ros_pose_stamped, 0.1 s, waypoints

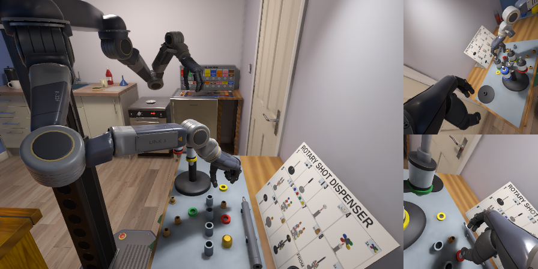R 539 -177 137, 0 0 -100, 88 48 0, 45, tips 15 17 124, 23 77 125, 6 77 125, -10 40 66, -22 40 59. L 411 201 373, 0 0 -100, -83 56 0, 44, tips 15 -17 124, 24 -76 125, 6 -76 125, -10 -40 66, -22 -39 59. Base. Camera 485 -734 565, -3 91 -42, 100 4 0
right_pose: {position: {x: 0.5389, y: -0.1773, z: 0.1371}, orientation: {x: -0.511, y: -0.859, z: 0.000, w: 0.001}}
right_gripper: {position: 0.0454}
right_thumb: {thumb_x: 0.0146, thumb_y: 0.0166, thumb_z: 0.1244}
right_index: {index_x: 0.0234, index_y: 0.0770, index_z: 0.1251}
right_middle: {middle_x: 0.0061, middle_y: 0.0770, middle_z: 0.1252}
right_ring: {ring_x: -0.0099, ring_y: 0.0402, ring_z: 0.0659}
right_little: {little_x: -0.0216, little_y: 0.0396, little_z: 0.0591}
left_pose: {position: {x: 0.4112, y: 0.2013, z: 0.3726}, orientation: {x: -0.466, y: 0.885, z: -0.002, w: 0.002}}
left_gripper: {position: 0.0436}
left_thumb: {thumb_x: 0.0152, thumb_y: -0.0174, thumb_z: 0.1243}
left_index: {index_x: 0.0240, index_y: -0.0761, index_z: 0.1254}
left_middle: {middle_x: 0.0059, middle_y: -0.0758, middle_z: 0.1251}
left_ring: {ring_x: -0.0096, ring_y: -0.0399, ring_z: 0.0657}
left_little: {little_x: -0.0216, little_y: -0.0392, little_z: 0.0591}
base: {forward: 0.0000, left: 0.0000, turn_left: 0.000}

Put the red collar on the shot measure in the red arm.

right_pose: {position: {x: 0.5468, y: -0.2171, z: 0.0784}, orientation: {x: -0.511, y: -0.860, z: 0.000, w: 0.001}}
right_gripper: {position: 0.0456}
right_thumb: {thumb_x: 0.0147, thumb_y: 0.0160, thumb_z: 0.1244}
right_index: {index_x: 0.0236, index_y: 0.0778, index_z: 0.1250}
right_ring: {ring_x: -0.0098, ring_y: 0.0402, ring_z: 0.0654}
right_little: {little_x: -0.0214, little_y: 0.0396, little_z: 0.0584}
left_pose: {position: {x: 0.4113, y: 0.2026, z: 0.3725}, orientation: {x: -0.463, y: 0.887, z: -0.003, w: -0.001}}
left_thumb: {thumb_x: 0.0153, thumb_y: -0.0175, thumb_z: 0.1243}
left_index: {index_x: 0.0240, index_y: -0.0762, index_z: 0.1253}
left_middle: {middle_x: 0.0058, middle_y: -0.0759, middle_z: 0.1250}
left_ring: {ring_x: -0.0096, ring_y: -0.0399, ring_z: 0.0659}
left_little: {little_x: -0.0211, little_y: -0.0390, little_z: 0.0583}
base: {forward: -0.0002, left: -0.0001, turn_left: 0.000}
